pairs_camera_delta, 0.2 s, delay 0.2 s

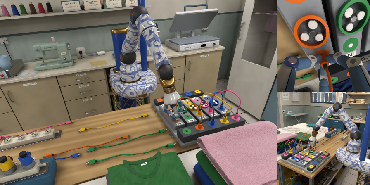R 198 130 864, 28 91 30, 81 -6 -59, 9, tips 0 -12 143, 11 7 142, -11 6 142. Base. Camera 612, -7 -87 -48

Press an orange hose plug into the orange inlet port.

position x=+1 y=+0 z=-1 rotation rx=+0.2 ry=-0.2 rz=+0.3 grip=-7 thumb thumb_x=+0 thumb_y=-1 thumb_z=+0 index index_x=+0 index_y=+0 index_z=+1 middle middle_x=+0 middle_y=+0 middle_z=+1 | base forward=+0 left=+0 turn_left=+0.0
